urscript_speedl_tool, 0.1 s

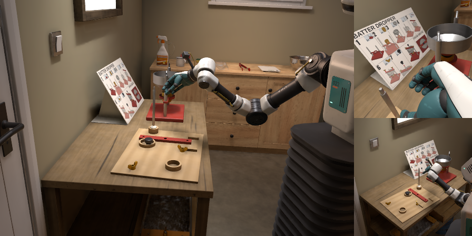R -32 380 1342, -69 71 -14, -22 -2 98, 42, tips 15 18 125, 21 75 125, 4 75 125, -13 76 122, -27 78 109. Base. Camera 595, 2 36 93, 100 -5 0

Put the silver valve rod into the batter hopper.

speedl(in_tool([-0.002, -0.011, 0.012, -0.01, 0.02, 0.01]), a=5)
rq_move(144)
set_thumb([0.000, 0.000, 0.000])
set_index([0.000, 0.000, 0.000])
set_middle([0.000, 0.000, 0.000])
set_ring([0.000, 0.000, 0.000])
set_little([0.000, 0.000, 0.000])
set_base([0.000, 0.000, 0.00])
